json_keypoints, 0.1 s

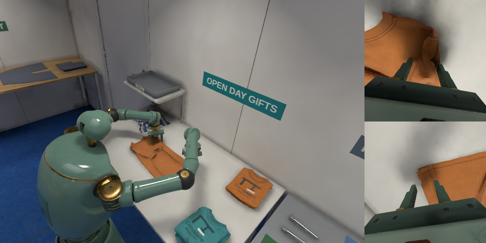R 649 -183 73, 7 0 -100, -100 -2 -7, 44. L 613 136 31, 8 -3 -100, 88 -46 8, 62. Base. Camera -35 -826 997, 56 61 -56, 76 -65 5
{"right": {"points": [640.3, -182.8, 193.1, 680.8, -182.2, 75.6, 616.6, -183.7, 71.1]}, "left": {"points": [603.4, 140.2, 150.6, 649.1, 117.6, 34.4, 576.4, 155.3, 27.6]}, "base": [0.0, 0.0, 0.000]}

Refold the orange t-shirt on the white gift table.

{"right": {"points": [640.3, -182.9, 193.1, 680.8, -182.4, 75.7, 616.6, -183.9, 71.2]}, "left": {"points": [602.5, 139.8, 148.3, 648.3, 117.3, 32.2, 575.5, 155.0, 25.3]}, "base": [0.0, 0.1, 0.000]}
